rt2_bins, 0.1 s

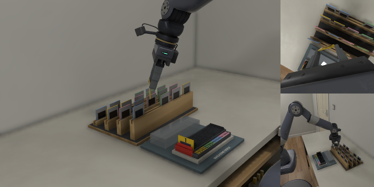R 608 37 166, 19 25 -95, 79 -61 0, 49. Base. Camera -107 641 458, 75 -58 -33, -62 -78 -3

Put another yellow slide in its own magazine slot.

0 115 130 127 127 129 142 150 128 128 128
